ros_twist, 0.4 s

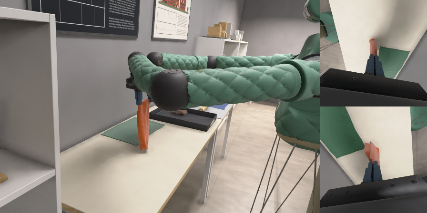R 795 91 288, 0 5 -100, -99 14 0, 3. L 806 195 293, -2 -17 -99, 100 -10 -1, 2. Base. Camera 246 1229 618, 38 -88 -28, -91 -42 8

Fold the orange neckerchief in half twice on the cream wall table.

right_twist: {linear: {x: 0.028, y: -0.008, z: 0.012}, angular: {x: 0.02, y: 0.01, z: 0.24}}
right_gripper: {position: 0.005}
left_twist: {linear: {x: 0.004, y: 0.001, z: 0.010}, angular: {x: 0.00, y: -0.02, z: 0.23}}
left_gripper: {position: 0.000}
cmd_vel: {linear: {x: 0.000, y: 0.000}, angular: {z: 0.000}}
